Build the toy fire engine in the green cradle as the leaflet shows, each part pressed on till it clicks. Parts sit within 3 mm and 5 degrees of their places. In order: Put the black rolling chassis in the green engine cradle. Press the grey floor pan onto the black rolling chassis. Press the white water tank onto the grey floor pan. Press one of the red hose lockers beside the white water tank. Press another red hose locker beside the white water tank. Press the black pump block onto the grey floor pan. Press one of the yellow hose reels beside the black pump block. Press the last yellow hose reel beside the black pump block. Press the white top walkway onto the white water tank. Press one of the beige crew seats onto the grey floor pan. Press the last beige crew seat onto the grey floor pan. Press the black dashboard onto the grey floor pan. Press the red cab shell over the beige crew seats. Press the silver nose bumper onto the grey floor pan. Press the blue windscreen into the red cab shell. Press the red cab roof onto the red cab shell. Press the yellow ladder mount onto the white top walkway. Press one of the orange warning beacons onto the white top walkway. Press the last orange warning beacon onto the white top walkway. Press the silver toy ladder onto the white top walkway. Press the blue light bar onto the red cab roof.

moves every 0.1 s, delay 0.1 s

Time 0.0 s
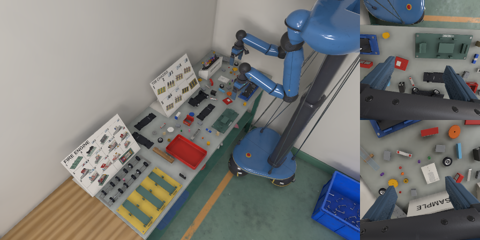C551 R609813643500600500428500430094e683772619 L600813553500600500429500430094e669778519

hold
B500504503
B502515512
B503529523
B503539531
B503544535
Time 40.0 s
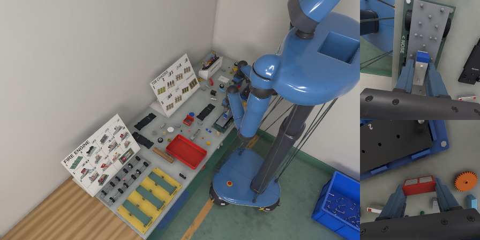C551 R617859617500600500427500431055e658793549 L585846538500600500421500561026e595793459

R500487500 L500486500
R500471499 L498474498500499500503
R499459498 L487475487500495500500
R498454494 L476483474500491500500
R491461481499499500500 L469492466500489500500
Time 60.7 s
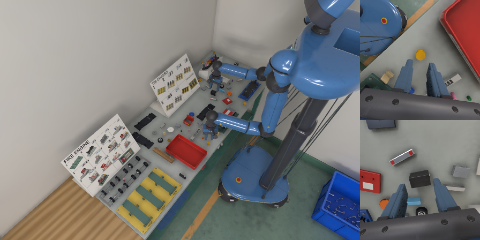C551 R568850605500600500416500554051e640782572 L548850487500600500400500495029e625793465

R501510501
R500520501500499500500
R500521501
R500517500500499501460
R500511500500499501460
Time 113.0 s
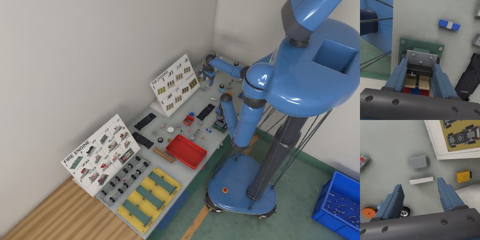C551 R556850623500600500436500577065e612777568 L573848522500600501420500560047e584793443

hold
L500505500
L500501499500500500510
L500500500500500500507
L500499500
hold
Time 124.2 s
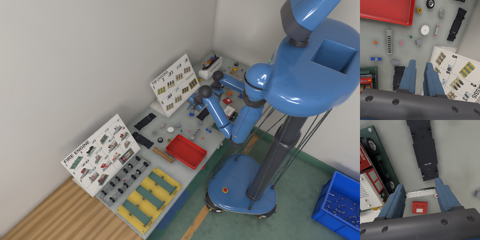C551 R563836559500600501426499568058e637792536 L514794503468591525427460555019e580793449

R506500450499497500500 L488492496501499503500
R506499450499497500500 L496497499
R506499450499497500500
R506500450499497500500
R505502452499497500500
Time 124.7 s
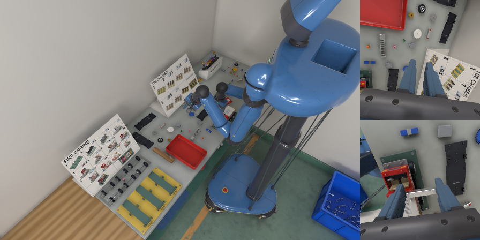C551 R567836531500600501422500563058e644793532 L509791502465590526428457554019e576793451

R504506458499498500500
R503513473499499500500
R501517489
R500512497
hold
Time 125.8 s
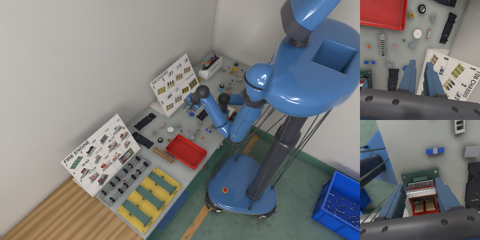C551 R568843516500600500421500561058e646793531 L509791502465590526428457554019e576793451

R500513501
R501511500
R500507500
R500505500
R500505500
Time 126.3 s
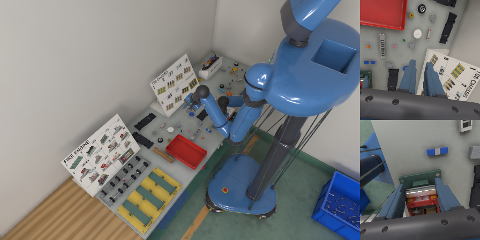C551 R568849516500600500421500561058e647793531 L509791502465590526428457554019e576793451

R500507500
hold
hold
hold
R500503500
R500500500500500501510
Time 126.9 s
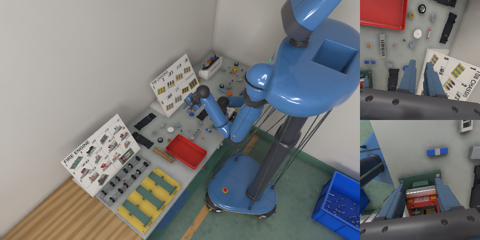C551 R568849516501600500421500561058e646793531 L510791501465590526428457554019e577793451

R500499500500500501506
hold
R500499500
hold
hold
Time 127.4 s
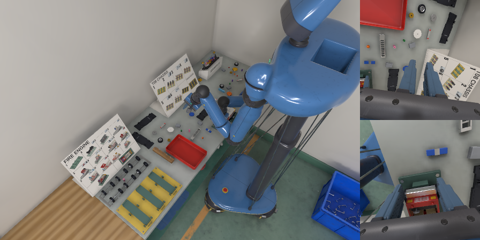C551 R568849516500600500421500561064e647793531 L509791502465590526428457554019e576793451

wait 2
R500485500
R500471502500499500460
R502469513500494500460
R505475527500488499460
R507486540500482499461
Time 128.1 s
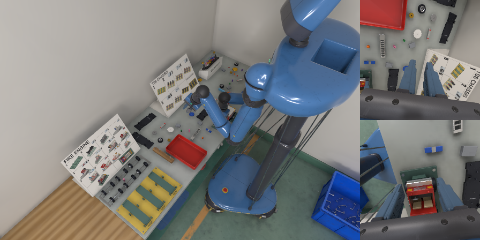C551 R568839519499600500418499558057e647793531 L509791502465590526428457554019e576793451

R509498549500478500500
R510504553500476500500
R509504553501476500500
R509504552501476500500
R509504552501476500500
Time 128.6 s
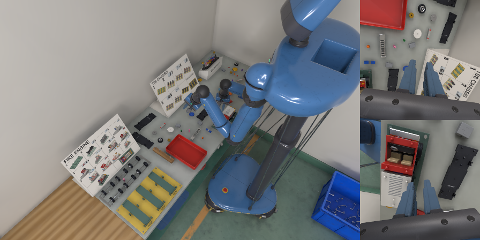C551 R573837545500600499402500521018e650793531 L509791502465590526428457554019e576793451

R509504552501476500500
R509504552501477500500
R509505553501477499500
R509505553501476499500
R508504553501476500500
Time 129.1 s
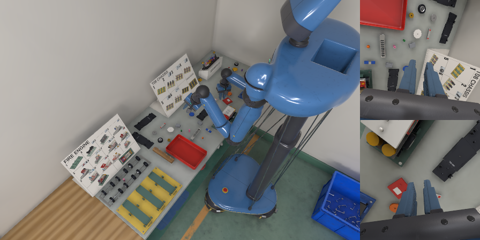C551 R578839573500600499403500476018e646793533 L509791502465590526428457554019e576793451

R508503553501476500500
R509504553501476500500
R509505552501477500500
R508508547501479500500
R507512539501482500500
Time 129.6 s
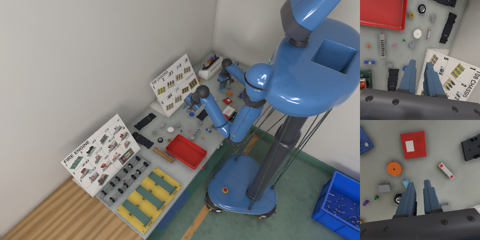C551 R583841602500600499423499436018e637791544 L509791502465590526428457554019e576793451

R504518524501489500500
R501520509
R500513501
R500504500501500500500
hold
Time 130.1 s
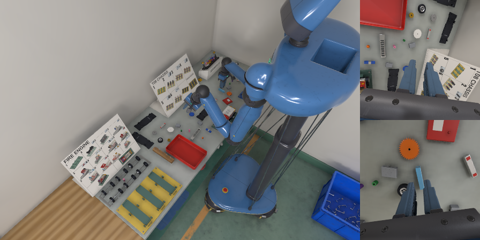C551 R585849613500600499435499424018e634790550 L509791502465590526428457554019e576793451

hold
R500512500
R500524500
R500524500
R499518500500500500482
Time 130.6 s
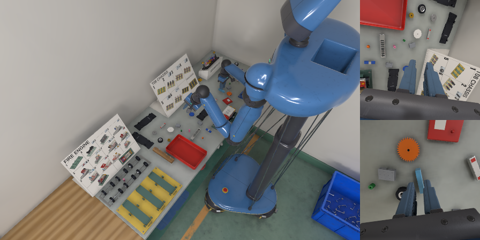C551 R585855613500600500435500424018e634790550 L509791502465590526428457554019e576793451

R500511500
R500505500
hold
hold
hold
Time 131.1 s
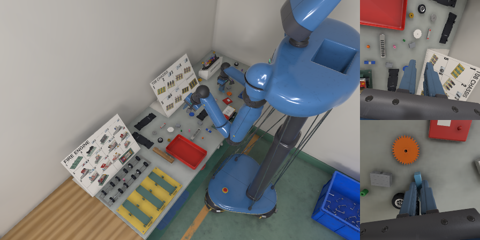C551 R585860613500600500435500424010e633790551 L509791501465590526428457554019e576793451

L500500500
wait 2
R500486500
R500471499
R500459498
R500454493500500500500
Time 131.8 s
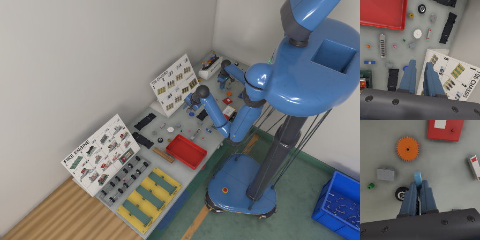C551 R585852613500600500435500424010e634790550 L509791502465590526428457554019e577793451

R497460478
R495472462
R494484452500499499500
R493493448
R492497447499499500500
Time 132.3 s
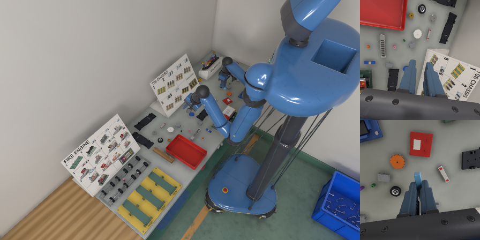C551 R582836596500600501436501423010e638792542 L509791501465590526428457554019e577793451

R493497446
R493497446
R493497446499499500500
R493497446
R493497447499499500500
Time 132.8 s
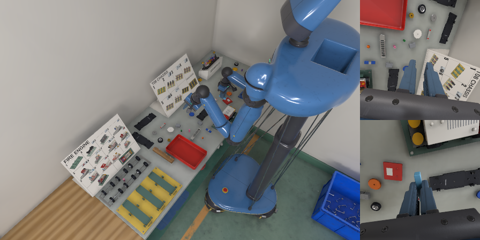C551 R578834566500600501437501422010e647793532 L509791501465590526428457554019e576793451

R492497447
R492497446
R493497446499499500500
R493497447
R493499449499499500500
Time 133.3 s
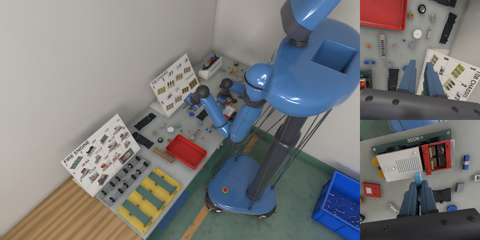C551 R574832537500600501438501421010e651793531 L509791501465590526428457554019e577793451

R494503454
R496511470
R498517486
R500512496
R501504499
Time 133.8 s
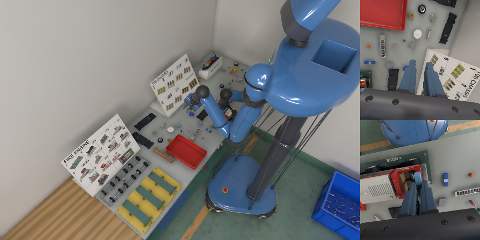C551 R571837521501600500439501421010e649793531 L509791501465590526428457554019e577793451

hold
hold
hold
hold
R499502500
R499505500
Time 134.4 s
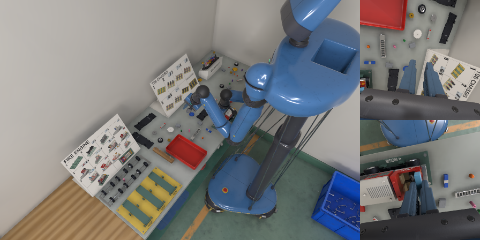C551 R571838520500600500439500421010e649793532 L509791501465590526428457554019e577793451

R500507500
R500507500
R500506500
R500507500
R500510500
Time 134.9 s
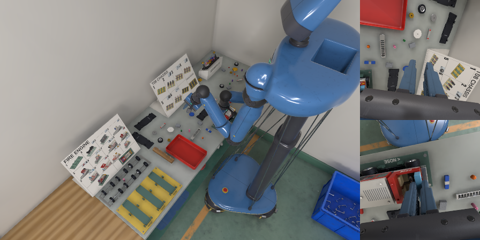C551 R571840520501600500439500421010e649793531 L510791501465590526428457554019e577793451

R500509500
R500510500
hold
hold
hold
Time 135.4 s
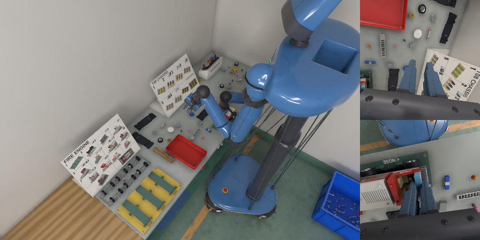C551 R571841520500600500439500421010e649793532 L510791501465590526428456554019e577793451

hold
R501503501
R500499501500500500510
R500498500500501500507
hold
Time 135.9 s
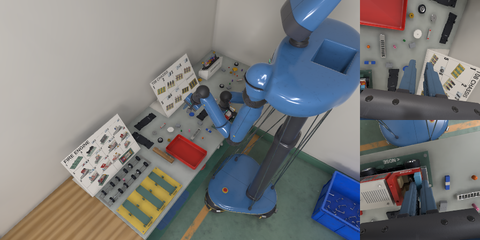C551 R571841521500600500439500421010e650793532 L509791501465590526428457554019e577793451

R500498500500500500500
hold
hold
hold
hold
hold
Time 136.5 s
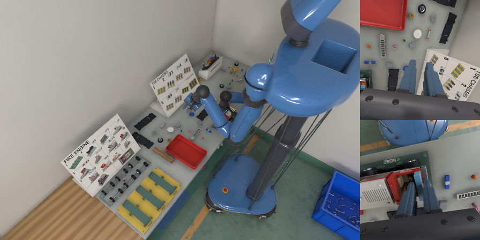C551 R571841521500600500438500421017e650793532 L509791501465590526428457554019e576793451

hold
R501487501
R502475504500498500540
R506479516500491500540
R511490529500484500540
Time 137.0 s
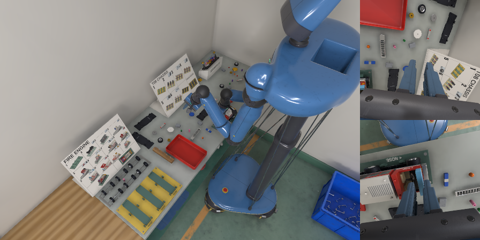C551 R572835521500600500439500420017e649793532 L509791501465590526428457554019e577793451

R515499539500479500540
R517505545500476500533
R518508547501474500500
R518508546501474499500
R517508546501475499500
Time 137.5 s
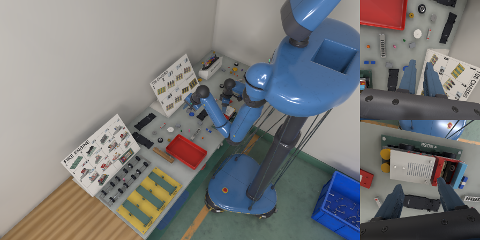C551 R579835543499600499476499403065e657793530 L509791502465590526428457554019e577793451

R517508547501475500500
R517508547501475500500
R518508547501475500500
R518508547501474500500
R517508545501475500500
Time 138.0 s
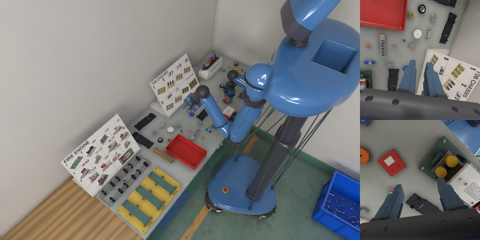C551 R589839568500600499523499403065e656793527 L509791501465590526428457554019e577793451

R514512539501479500500
R511516531502484500500
R507519517502491499500
R502520506501497499500
R500513501
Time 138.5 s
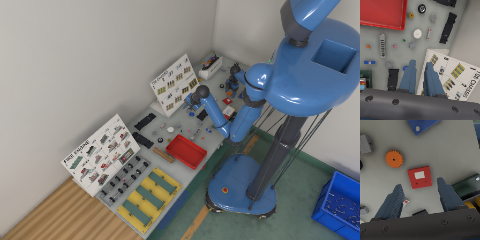C551 R596846586500600499555500416065e651793529 L509791502465590526428457554019e577793451

hold
hold
hold
R500509500
R500518500
